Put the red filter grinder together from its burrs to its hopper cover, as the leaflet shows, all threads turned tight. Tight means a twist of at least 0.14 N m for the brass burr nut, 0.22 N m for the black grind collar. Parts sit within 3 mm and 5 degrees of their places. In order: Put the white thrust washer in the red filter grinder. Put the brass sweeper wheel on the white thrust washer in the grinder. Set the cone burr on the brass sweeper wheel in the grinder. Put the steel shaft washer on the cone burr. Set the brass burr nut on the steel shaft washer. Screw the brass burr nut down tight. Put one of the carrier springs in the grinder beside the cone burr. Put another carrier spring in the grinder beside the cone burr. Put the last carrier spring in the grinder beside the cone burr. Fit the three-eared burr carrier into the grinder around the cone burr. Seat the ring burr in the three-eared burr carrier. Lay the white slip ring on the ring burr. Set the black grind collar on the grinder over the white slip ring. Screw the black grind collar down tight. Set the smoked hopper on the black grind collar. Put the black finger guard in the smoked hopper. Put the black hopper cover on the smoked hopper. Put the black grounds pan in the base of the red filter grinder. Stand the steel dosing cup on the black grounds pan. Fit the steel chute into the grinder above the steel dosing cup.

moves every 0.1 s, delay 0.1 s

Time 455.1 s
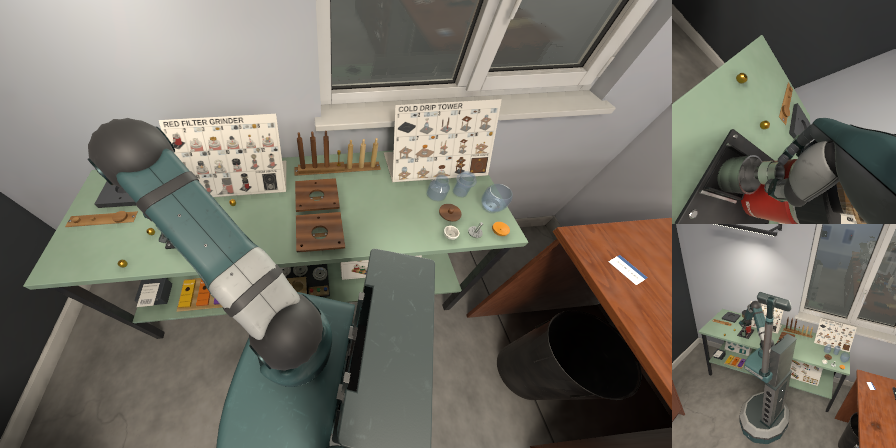C554 R363683388510592538403500525016t515526624i515567626m507545563e427564328 E423554

Ri500501500m500499507
Rm500498507
Rm499499507
Rm499500505
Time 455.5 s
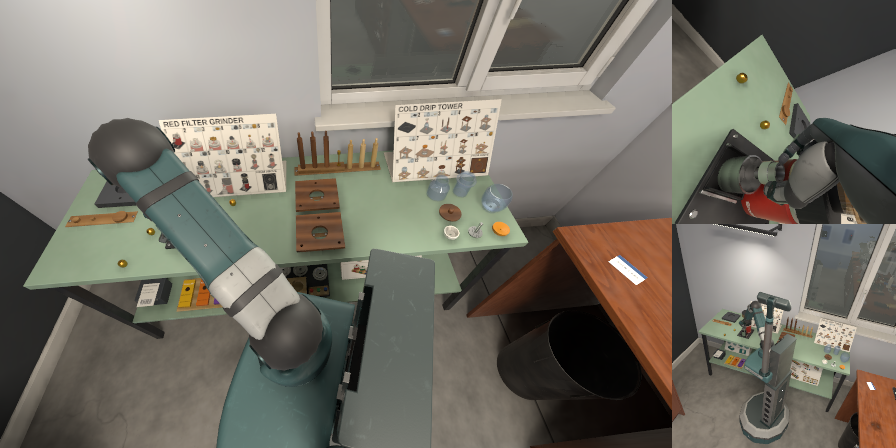C554 R363683388510592538403500525018t515524624i515570626m507544567e427564328 E423554

Rm500500502
Rm500501502
R500499499
R501492494500499500500
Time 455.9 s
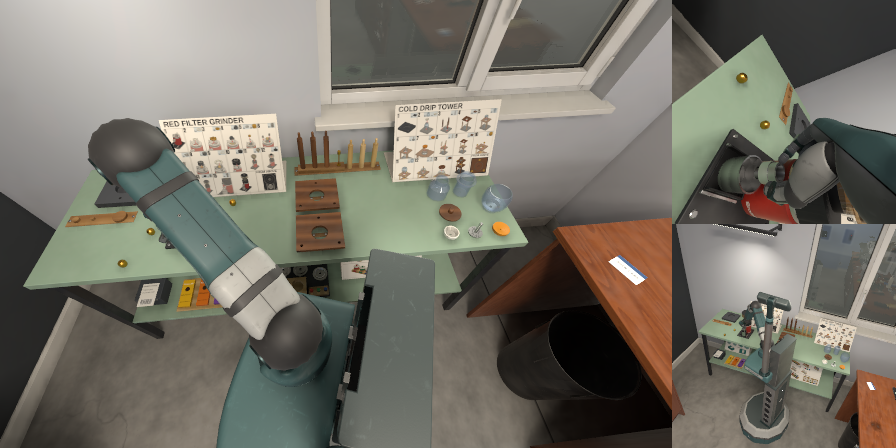C554 R363683388510592538403500525018t515524624i515570626m506543573e427564328 E423554

R502485486500498500500
R503485473500496500500
R503487463500495500500t500494500i500506500
R503480464500495500500t500482500i500518500
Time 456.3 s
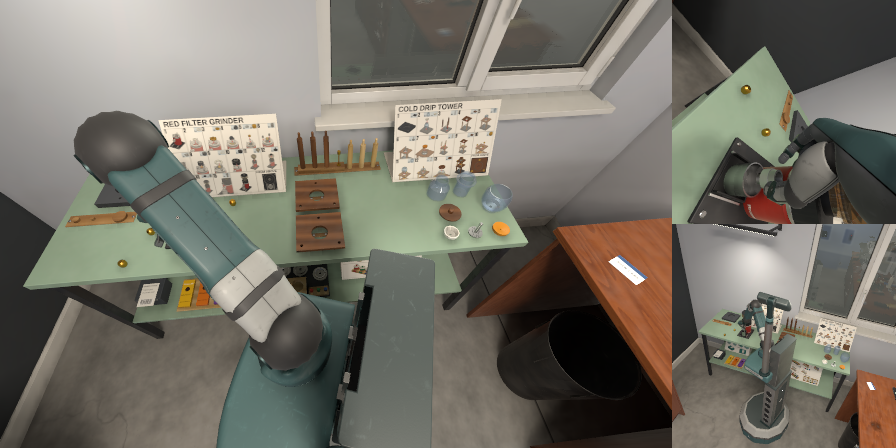C554 R364678379508592539402500521018t515524624i515570626m506544574e429559324 E423554

R503472470500496500500t500481500i500519500
R503471479500497500500t500486500
R502477486499498499500
R500488493499499499500
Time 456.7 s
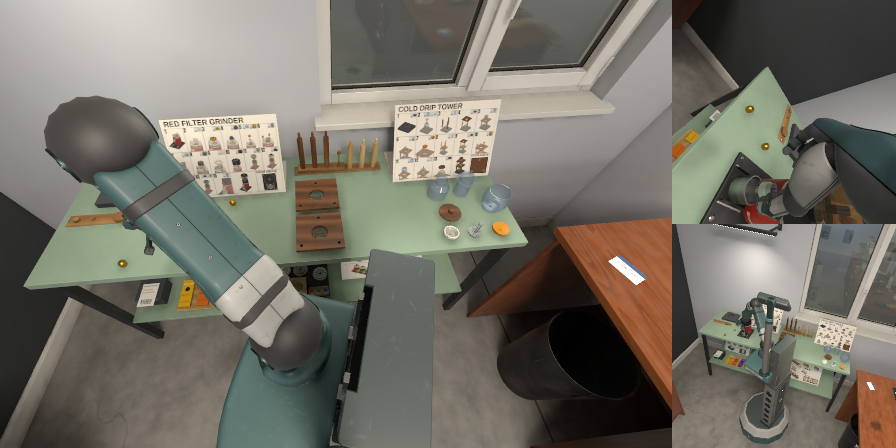C554 R365668369506591540401499516045t515506624i515588626m506544574e434548315 E423554

R499496498
hold
hold
hold
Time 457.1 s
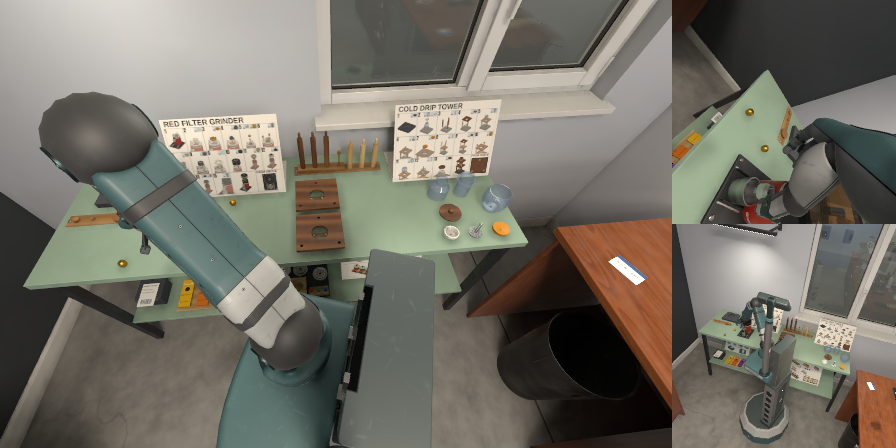C554 R366665367506592539401500515048t515504624i515590626m506544574e436546313 E423554

hold
hold
hold
hold
